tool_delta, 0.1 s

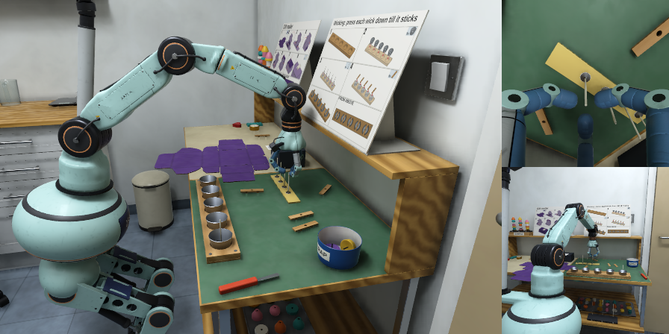R 121 428 995, -1 100 0, -33 -1 94, 23, tips 0 -18 133, 17 10 133, -17 10 132. Base. Camera 503, 0 38 93, 100 1 0

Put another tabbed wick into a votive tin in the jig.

R500500513500500500493t500503500i496498500m504498500 B500500500
